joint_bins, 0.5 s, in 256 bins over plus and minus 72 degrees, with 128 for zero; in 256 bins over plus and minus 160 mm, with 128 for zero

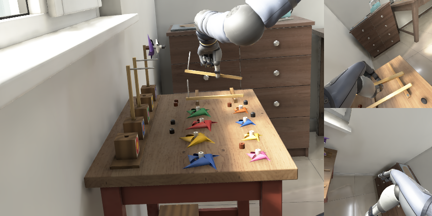R joints 77 49 -50 113 61 -99 50, 545 -226 419, 0 0 -100, 100 0 0, 96, tips 15 -12 123, 21 106 124, 4 106 125, -13 107 122, -28 104 102. L joints 41 35 -55 90 66 -55 -15, 539 102 93, -7 -7 -100, -59 80 -1, 0, tips 15 -37 124, 16 -57 126, 7 -45 64, -9 -41 57, -21 -41 52. Torso joints 717. Base. Camera -214 1243 393, 64 -71 -29, -76 -65 -8

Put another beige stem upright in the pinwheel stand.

128 128 128 128 128 128 128 255 128 128 128 128 128 128 128 128 128 128 128 128 128 128 128 130 142 125 167 86 118 153 2 128 128 128 128 127 128 128 128 129 128 127 128 128 128 128 128 128 128 128
